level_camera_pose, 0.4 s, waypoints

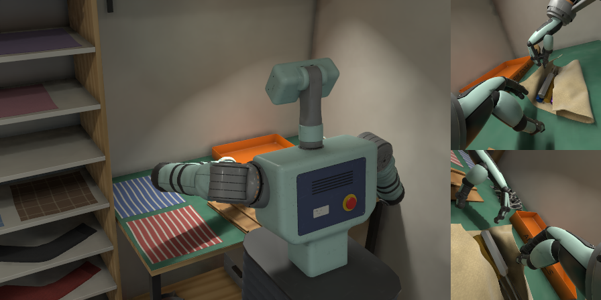R 253 948 1719, -13 98 12, -73 -17 66, 0, tips 14 33 105, 19 41 105, 4 37 104. L 146 973 1651, 48 88 4, -26 18 -95, 60, tips 13 -3 104, 18 -76 106, 4 -75 105. Base. Camera 1013, 1 44 90, 100 -2 0
R563737680487598512427483566000t500500500i500500500m500500500 L536743663548588504474518405060t500500500i500500500m500500500 B500500500

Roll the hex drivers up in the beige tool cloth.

Rt502527487i496482490m500492495 L535739663534594503478511403060
